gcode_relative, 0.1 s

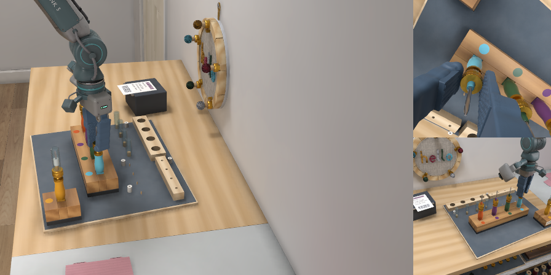R 488 145 139, 0 0 -100, -54 84 0, 24. Base. Camera 625 -1000 822, 11 86 -51, 99 -10 4

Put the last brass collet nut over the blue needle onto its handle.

G91 G1 X2.3 Y0.7 Z-0.1 A0.4 B-0.3 C-12.2 S0.0
